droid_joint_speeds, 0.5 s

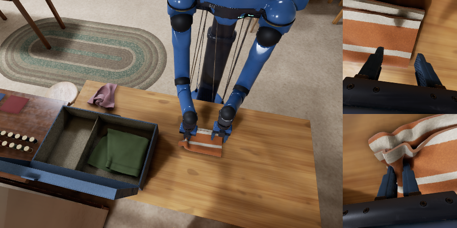R joints -21 15 98 -1 -111 18, 496 -63 22, 4 0 -100, -3 100 0, 16. L joints -16 8 116 -4 -112 16, 481 116 68, 21 1 -98, -4 100 0, 61. Torso joints 611. Base. Camera 973 -17 1170, -46 -14 -88, -26 97 -1

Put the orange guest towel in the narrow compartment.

[0.00, -0.01, -0.01, 0.01, 0.02, 0.00, 0.91, 0.00, -0.01, -0.01, 0.00, 0.02, 0.00, 0.36, 0.026, 0.000, 0.000, 0.000]
